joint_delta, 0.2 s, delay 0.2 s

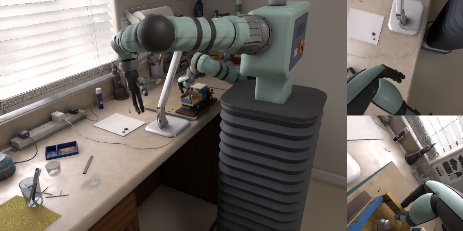R joints 20 2 -43 108 22 -128 89, 393 -39 93, 2 -19 -98, 99 -10 4, 0, tips 13 30 104, 14 46 106, 5 38 53. L joints 68 89 -76 113 134 -114 46, 300 399 231, -71 41 -57, -49 29 82, 81, tips 13 10 103, 18 -89 104, 3 -90 105. Torso joints 409. Base. Camera -273 1112 612, 49 -76 -43, -85 -52 -4

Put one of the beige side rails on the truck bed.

R494506488494484516512500t503511497i501489496m500500500 L500499500499500500500500 B500500500
